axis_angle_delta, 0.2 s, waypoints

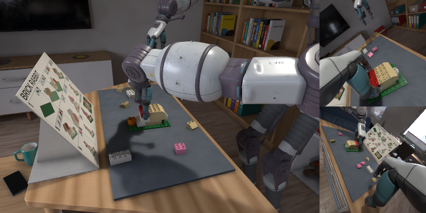R 508 -426 181, 0 0 -100, 85 52 0, 48, tips 21 11 153, 21 105 154, 9 54 92. L 684 -51 71, -1 -2 -100, 9 100 -2, 37, tips 22 -19 153, 21 -96 154, 9 -56 79. Camera 864 662 471, -29 -84 -47, -95 32 1

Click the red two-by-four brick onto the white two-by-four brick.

right position: 0.3 0.0 -0.1; rotation: 0.18 0.98 0.07 0.1; gripper: 4.8; thumb: 0.0 -0.1 0.0; index: 0.0 0.0 0.0; middle: 0.0 0.0 0.0
left position: -0.1 0.2 -1.3; rotation: 0.55 0.79 0.27 0.4; gripper: 2.1; thumb: 0.2 -3.1 -0.6; index: 0.4 3.0 -0.7; middle: 0.0 0.1 0.1
